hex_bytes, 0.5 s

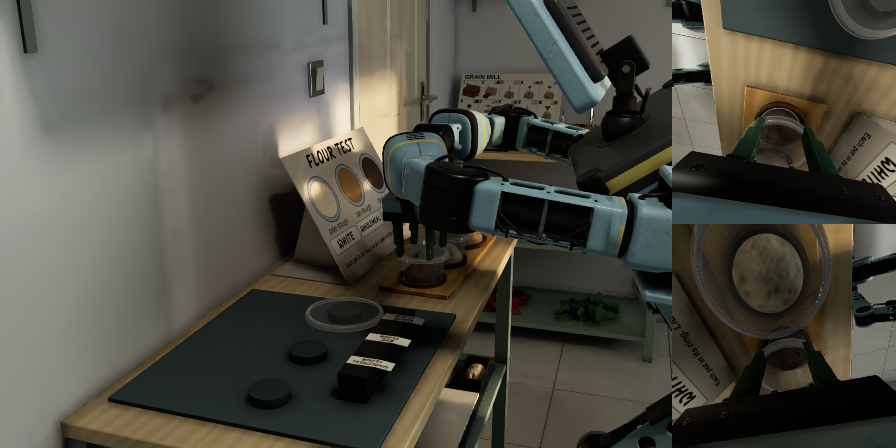R 180 482 1490, -5 99 -13, 91 -1 -41, 52. L 145 483 1414, 6 99 13, -91 0 41, 52. Base. Camera 1370, -1 28 96, 100 3 0

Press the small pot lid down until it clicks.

7BC80369A8008008008057DE8046897F381080080D800800800
